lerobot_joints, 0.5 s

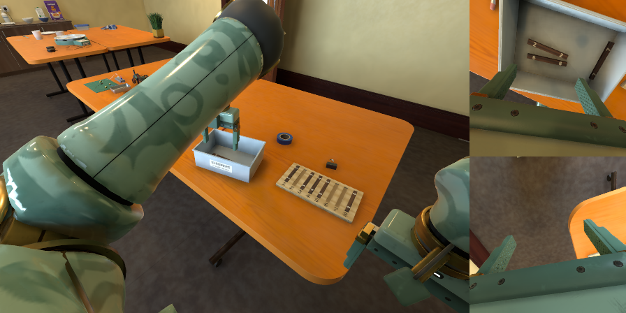R joints 117 14 -94 108 -113 104 -119, 438 -2 887, 0 -1 -100, 0 100 -1, 110. L joints 130 3 126 82 36 71 -62, 532 511 833, -1 0 -100, 43 -91 -1, 95. Torso joints 182. Camera 197 64 1225, 52 58 -63, 75 -66 0
{"right_j1.pos": 116.8, "right_j2.pos": 14.0, "right_j3.pos": -94.1, "right_j4.pos": 107.9, "right_j5.pos": -113.2, "right_j6.pos": 103.9, "right_j7.pos": -119.2, "right_grip.pos": 100, "left_j1.pos": 130.2, "left_j2.pos": 2.8, "left_j3.pos": 126.3, "left_j4.pos": 81.6, "left_j5.pos": 36.2, "left_j6.pos": 71.0, "left_j7.pos": -61.6, "left_grip.pos": 86, "t1.pos": 182.2}

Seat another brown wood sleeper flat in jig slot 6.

{"right_j1.pos": 116.8, "right_j2.pos": 14.0, "right_j3.pos": -94.1, "right_j4.pos": 107.9, "right_j5.pos": -113.2, "right_j6.pos": 103.9, "right_j7.pos": -119.2, "right_grip.pos": 100, "left_j1.pos": 122.4, "left_j2.pos": 5.0, "left_j3.pos": 129.7, "left_j4.pos": 79.0, "left_j5.pos": 43.4, "left_j6.pos": 64.7, "left_j7.pos": -61.2, "left_grip.pos": 86, "t1.pos": 182.2}
